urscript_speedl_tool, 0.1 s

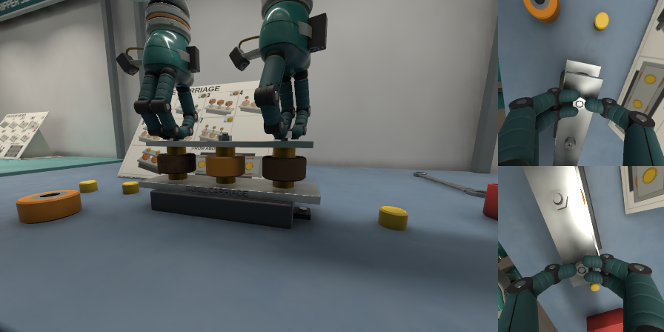R 46 -1 237, 1 100 0, 50 0 86, 7, tips 0 -14 130, 12 10 130, -12 11 131. L -116 -1 288, 1 100 1, 14 -1 99, 7, tips 0 13 129, 12 -11 130, -12 -11 130. Base. Camera 102, 0 14 99, 100 0 0

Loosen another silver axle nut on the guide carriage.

speedl(in_tool([-0.004, -0.004, -0.001, 0.01, -0.01, -2.19]), a=5) # right
rq_move(255) # right
set_thumb([0.000, 0.000, 0.000]) # right
set_index([0.000, 0.000, 0.000]) # right
set_middle([0.000, 0.000, 0.000]) # right
speedl(in_tool([0.004, 0.001, -0.002, 0.00, 0.04, -2.17]), a=5) # left
rq_move(255) # left
set_thumb([0.000, 0.000, 0.000]) # left
set_index([0.000, 0.000, 0.000]) # left
set_middle([0.000, 0.000, 0.000]) # left
set_base([0.000, 0.000, 0.00])
